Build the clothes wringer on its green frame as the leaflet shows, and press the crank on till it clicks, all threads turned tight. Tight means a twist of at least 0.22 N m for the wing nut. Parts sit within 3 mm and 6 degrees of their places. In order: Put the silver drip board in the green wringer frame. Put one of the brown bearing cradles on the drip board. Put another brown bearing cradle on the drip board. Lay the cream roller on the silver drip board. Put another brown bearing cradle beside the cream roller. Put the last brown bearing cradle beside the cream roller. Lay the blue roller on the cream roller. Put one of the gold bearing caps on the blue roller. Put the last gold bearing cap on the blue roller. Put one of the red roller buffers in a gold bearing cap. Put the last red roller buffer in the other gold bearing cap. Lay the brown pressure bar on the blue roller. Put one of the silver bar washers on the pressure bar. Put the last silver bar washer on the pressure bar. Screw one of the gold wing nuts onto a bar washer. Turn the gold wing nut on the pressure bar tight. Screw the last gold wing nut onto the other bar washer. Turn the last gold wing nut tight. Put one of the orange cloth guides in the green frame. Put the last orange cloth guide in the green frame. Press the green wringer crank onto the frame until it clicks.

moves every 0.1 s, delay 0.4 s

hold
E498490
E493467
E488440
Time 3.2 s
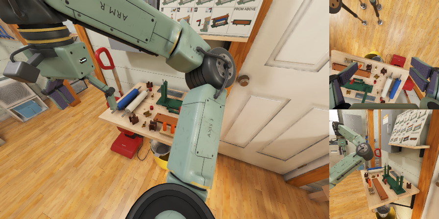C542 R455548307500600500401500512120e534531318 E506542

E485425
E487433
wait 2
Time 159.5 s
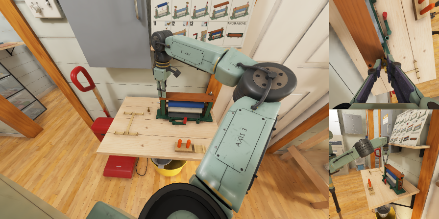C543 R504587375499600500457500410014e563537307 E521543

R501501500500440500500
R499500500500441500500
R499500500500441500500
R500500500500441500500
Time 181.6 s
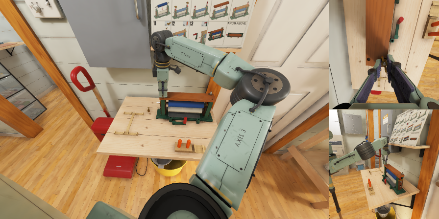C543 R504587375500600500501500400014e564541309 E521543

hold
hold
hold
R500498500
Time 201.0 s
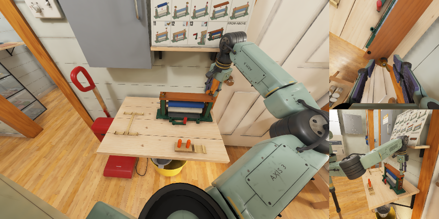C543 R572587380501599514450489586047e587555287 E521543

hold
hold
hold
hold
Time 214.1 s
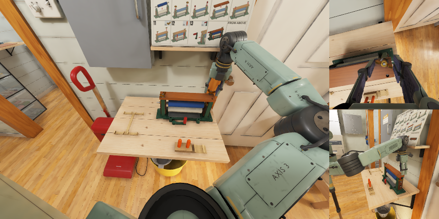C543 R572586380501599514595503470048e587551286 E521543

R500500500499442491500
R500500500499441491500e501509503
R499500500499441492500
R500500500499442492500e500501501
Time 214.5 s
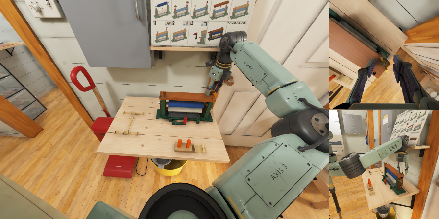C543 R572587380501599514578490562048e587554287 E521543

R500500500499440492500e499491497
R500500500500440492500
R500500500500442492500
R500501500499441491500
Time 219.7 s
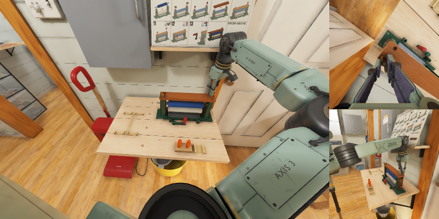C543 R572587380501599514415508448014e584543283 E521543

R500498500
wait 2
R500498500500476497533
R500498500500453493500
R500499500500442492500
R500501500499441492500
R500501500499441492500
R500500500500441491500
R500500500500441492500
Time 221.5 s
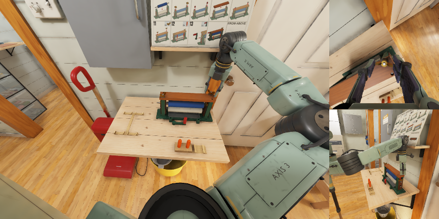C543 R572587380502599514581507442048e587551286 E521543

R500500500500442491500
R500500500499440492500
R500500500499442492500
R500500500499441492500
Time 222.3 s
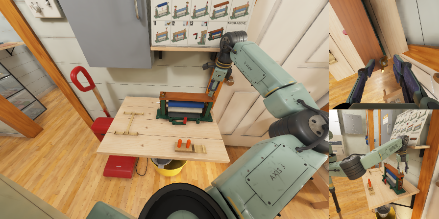C543 R572586380501599514545487588048e588556287 E521543

R500500500499441492500
R500500500499442492500
R500500500500444492500
R500500500500464495500
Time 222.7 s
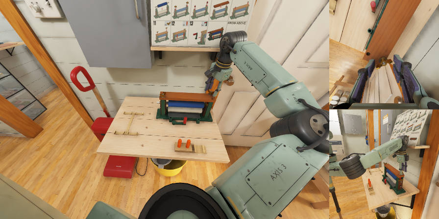C543 R572586380501599514461487591048e587555287 E521543

hold
hold
hold
hold
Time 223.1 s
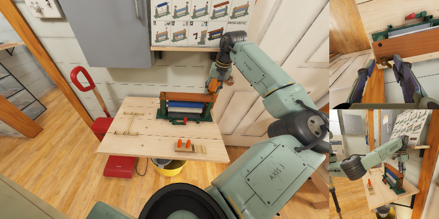C543 R572586380501599514402498520048e588557288 E521543

hold
R500501500
hold
R500501500
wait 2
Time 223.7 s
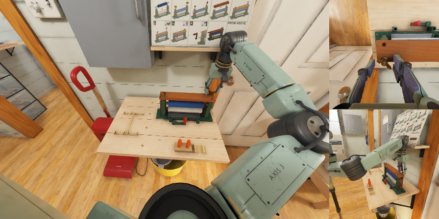C543 R572586380501599514400500510048e588557288 E521543

R500500500500500500465
hold
hold
hold
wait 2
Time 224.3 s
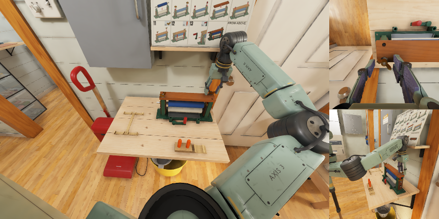C543 R572587380501599514400500510047e588557288 E521543

hold
hold
R500499500500504500500
R500499500500524503500
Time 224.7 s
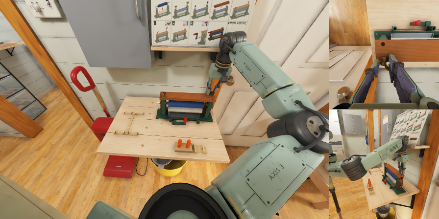C543 R571587380501599514400500509020e588557288 E521543

R500499500501545506500
R500500500501556508500
R500499500501559509500
R500499500501560509500
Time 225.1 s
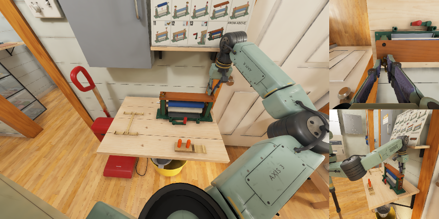C543 R572587380501599514401500511015e588557288 E521543

R500500500501559508500
R500500501501559508500
R500500501501559508500
R500500501501559508500
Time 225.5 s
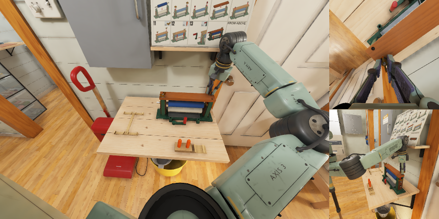C543 R572587380501599514427492568015e587555287 E521543

R500500501501559508500
R500500501502559508500
R500500501502558508500
R501500501501559509500e500497497
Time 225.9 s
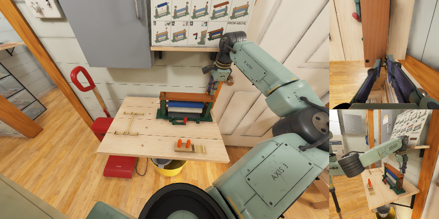C543 R572587379502599513515486598015e587552286 E521543

R501500501501559509500
R501500501501560508500
R501500500501560508500
R501500500501559508500
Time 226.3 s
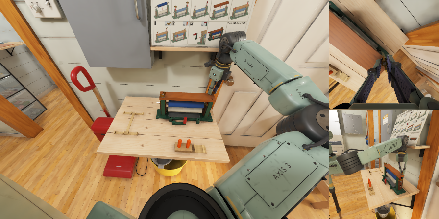C543 R572587379502599514585491552015e586549285 E521543

R500501500500558508500
R500501500500559508500e499498500
R500500500500558508500e501504501
R500500500501560508500
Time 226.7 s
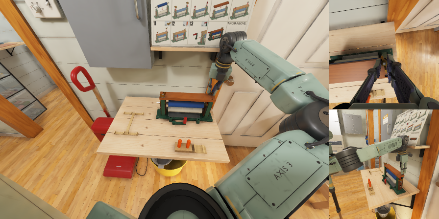C543 R572587380501599514595503468015e586547284 E521543

R500500500501560508500e500498499
R500500500501559509500e502504501
R500500500501559509500
R500500500501559508500
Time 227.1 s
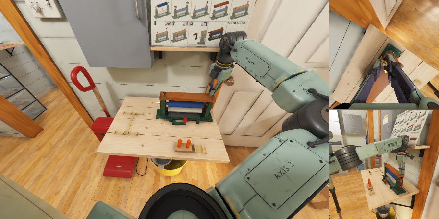C543 R572587380501599514539512409015e585545284 E521543

R500499500500555508500
R500499500500535505500
R500499500500513502500
hold
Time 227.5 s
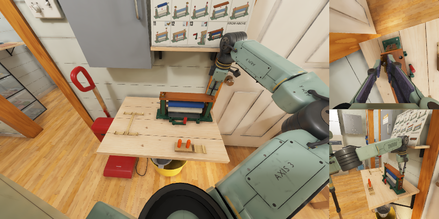C543 R572587379501599514454513412015e585545284 E521543

hold
hold
hold
hold
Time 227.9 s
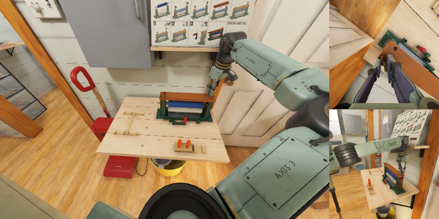C543 R572587380501599514415508448015e584542283 E521543

R500498500
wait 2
R500498500500479497533e502507501
R500498500500458494500
R500499500500449493500
R500501500500446492500
R499501500499448493500
R500500500499447492500
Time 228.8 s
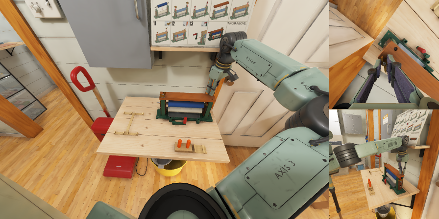C543 R572587380501599514422509438015e585543283 E521543

R500500500499447492500
R500500499500447493500
R500500500500447493500
R500500500499447493500
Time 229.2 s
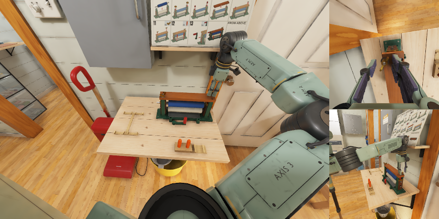C543 R572586380501599514487514402045e586547284 E521543

R500500500499448492500
R500501500500448492500
R500500500500447493500
R500500500499451493500
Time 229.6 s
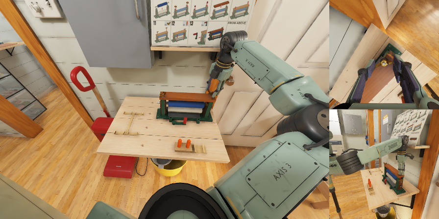C543 R572586379501599514561511421048e587550285 E521543

R500500500499468495500
hold
hold
R500500500500500500500
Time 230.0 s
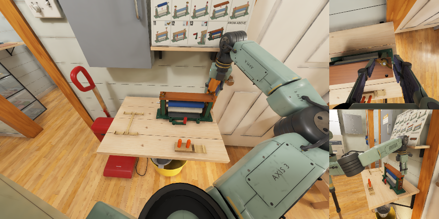C543 R572586380501599514597502476048e587552286 E521543

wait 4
R500501500
hold
hold
hold
R500500500500500500465
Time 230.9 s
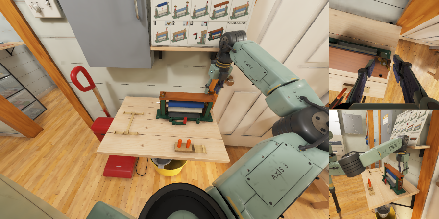C543 R572586380502599514599496513048e587553286 E521543

hold
hold
hold
hold
hold
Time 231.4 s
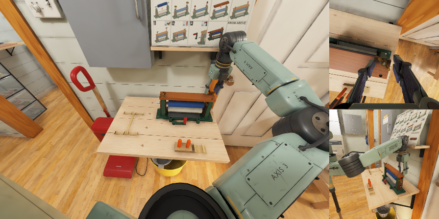C543 R572587380502599514599496513045e587553286 E521543

hold
hold
R501500500500510502500
R501500500501526504497
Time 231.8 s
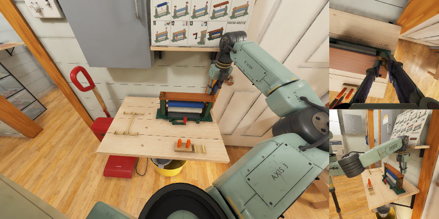C543 R572587379502599513599497513017e587553286 E521543

R501500500501533504500e501500498
R501500500500528503500
R500500500500521503500
R500500500500519503500
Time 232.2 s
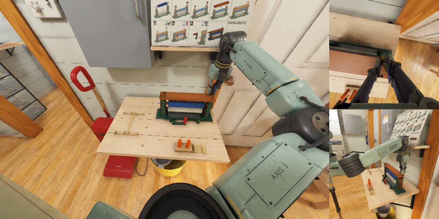C543 R572587379501599513600499503015e587553286 E521543

R500500500500518503500
R501500500500519503500
R501500500500518502500
R500500500500519502500
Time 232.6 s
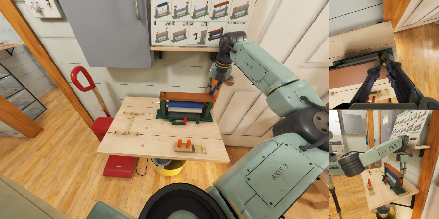C543 R572587380501599514594503466015e587552286 E521543

R500500500500519503500
R500500500501518503500
R500500500501518503500
R500500500500519502500
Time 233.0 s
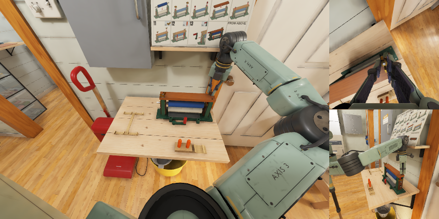C543 R572587380501599513581507442015e587551286 E521543

R500500500500517502500
R499500500500512502500
R499500500500508502500
R499500501500507501500
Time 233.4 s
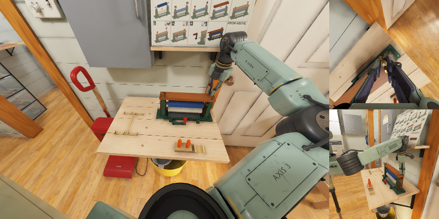C543 R572587380501599514565510425016e587551285 E521543

R500500500500500500500
hold
hold
hold
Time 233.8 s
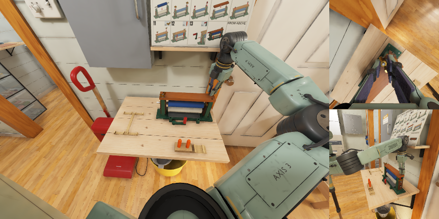C543 R572587379501599514550511414017e587550285 E521543

hold
R500500500500500500513
hold
hold
hold
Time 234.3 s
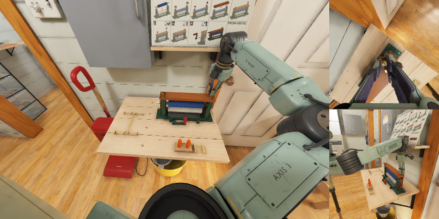C543 R572587379501599514551511415016e587550285 E521543

hold
hold
R499491498500498500500
R497482493500494500500
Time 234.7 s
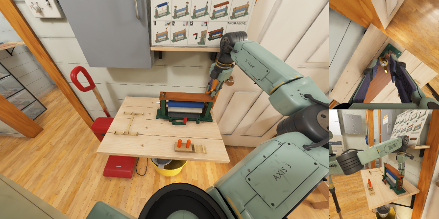C543 R572587379501599514551511415030e587550285 E521543

R490482482500486499500
R483490470499478498500
R475503459499471498500
R470514452500466498500
R469521451500465498500
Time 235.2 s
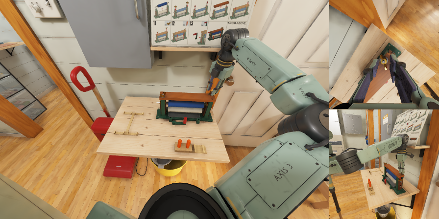C543 R571583378500599514554511417029e586548284 E521543

R468524450500464498500
R468525452501464498500e515529474
R469526452501463498500e513530476
R469528452502463497500e511531477
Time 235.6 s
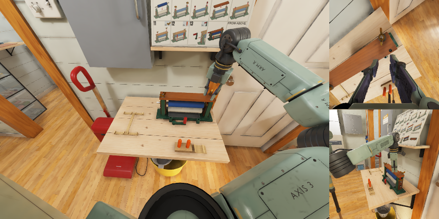C543 R562583363499599514582509444029e592550273 E521543

R471528453502466497500e508529479
R475526456502472498500e506527479
R480521462501479499500
R486516471500486499500
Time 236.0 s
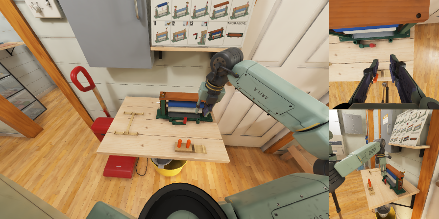C543 R550592345496599515599506486029e598560261 E521543

R491511481500491500500
R495507488
R497504492500498500500
R498502495
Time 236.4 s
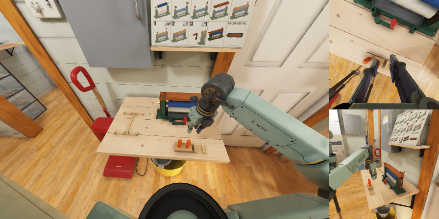C543 R538604325494598516594500533029e600571252 E521543

R499502497499499500500
hold
hold
hold
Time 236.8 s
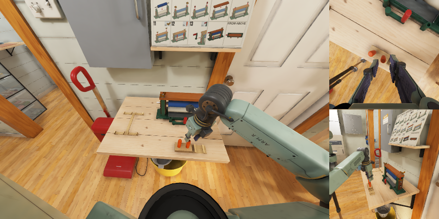C543 R535607318493598516591500541029e601574248 E521543

R499510500
R498520501501499500500
R498521501
R499515501
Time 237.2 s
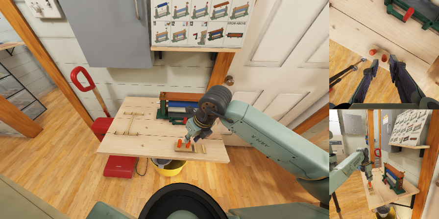C543 R535608317493599515591500542029e601574248 E521543

R500510501
R500506501
hold
hold
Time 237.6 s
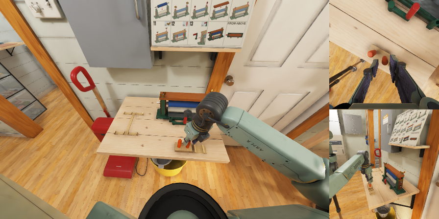C543 R534614318493598516590500543029e601578247 E521543

R500500500500500500481
hold
hold
hold
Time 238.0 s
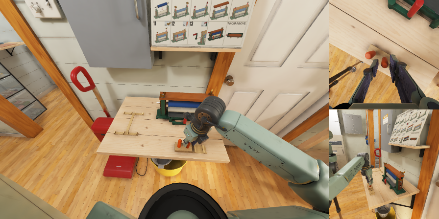C543 R534617318493598516590500543029e601580247 E521543

hold
hold
R500500500500500500493
hold
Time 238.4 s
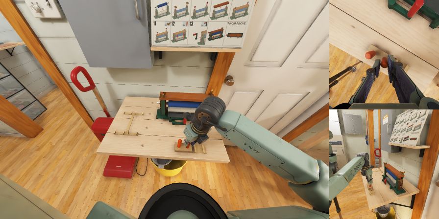C543 R534617318493598516590500543017e601580247 E521543

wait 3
R500490499
R500480501500502500500
R503476510499508500500
R506479522499516500500
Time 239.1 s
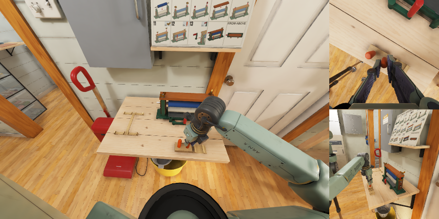C543 R534617318493598516590500543016e601580247 E521543

R511481539499522500500
R515482554500526500500
R521486561500527500500
R526492560501525499500e490485534
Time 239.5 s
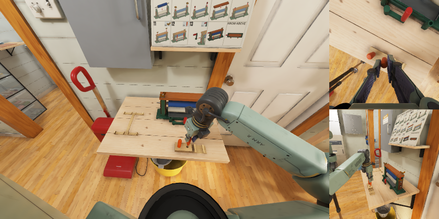C543 R535610321494599516593500536016e601575249 E521543

R533497555502524499500e492492526
R535502548502522499500e493496521
R531506533502518499500
R523507520502513499500
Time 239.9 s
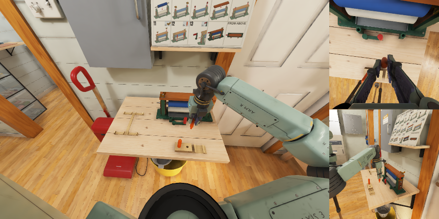C543 R542603343499599515600501500016e598564263 E521543

R512508509501507499500
R504508503501503499500
R501507500500502500500
R501504499500501500500
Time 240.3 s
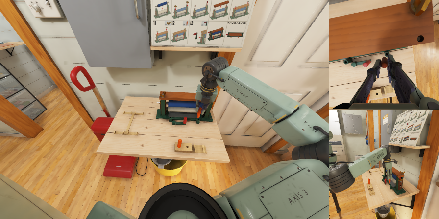C543 R556603360505599516596500470016e595561272 E521543

R500502500
hold
hold
hold
